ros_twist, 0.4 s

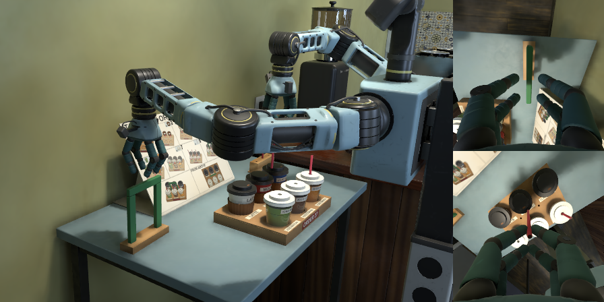R 364 29 294, 1 -1 -100, -57 -82 0, 2, tips 18 -8 131, 19 11 132, -19 6 131, -19 -7 131. L 554 391 207, 0 0 -100, 100 5 0, 28, tips 19 22 131, 19 -22 131, -19 -22 131, -19 22 131. Base. Camera -223 1230 612, 51 -81 -30, -84 -54 4

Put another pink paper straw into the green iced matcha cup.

right_twist: {linear: {x: -0.139, y: 0.187, z: 0.004}, angular: {x: 0.02, y: 0.00, z: 0.00}}
right_gripper: {position: 0.000}
right_thumb: {thumb_x: 0.000, thumb_y: 0.000, thumb_z: 0.000}
right_index: {index_x: 0.000, index_y: 0.000, index_z: 0.000}
right_middle: {middle_x: 0.000, middle_y: 0.000, middle_z: 0.000}
right_ring: {ring_x: 0.000, ring_y: 0.000, ring_z: 0.000}
left_twist: {linear: {x: 0.000, y: 0.000, z: 0.000}, angular: {x: 0.00, y: 0.00, z: 0.00}}
left_gripper: {position: 0.028}
left_thumb: {thumb_x: 0.000, thumb_y: 0.000, thumb_z: 0.000}
left_index: {index_x: 0.000, index_y: 0.000, index_z: 0.000}
left_middle: {middle_x: 0.000, middle_y: 0.000, middle_z: 0.000}
left_ring: {ring_x: 0.000, ring_y: 0.000, ring_z: 0.000}
cmd_vel: {linear: {x: 0.000, y: 0.000}, angular: {z: 0.000}}
